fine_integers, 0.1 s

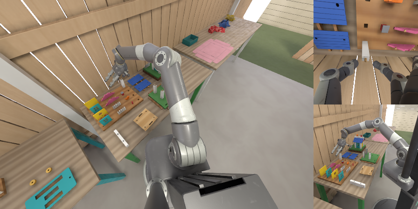R 774 320 151, 26 26 -93, -58 81 6, 41, tips 0 -33 176, 30 125 157, 0 31 178, -30 125 157. Base. Camera 8 143 813, 53 -11 -84, -20 -98 0
77398,32040,15120,-8418,26728,2409,4081,0,-3314,17610,3034,12461,15670,0,3097,17781,-3034,12477,15673,0,0,0

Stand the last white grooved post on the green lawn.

77427,32152,13201,-8413,26732,2412,2184,0,-2014,17610,3034,12467,15663,0,1997,17781,-3034,12483,15666,-1,0,1
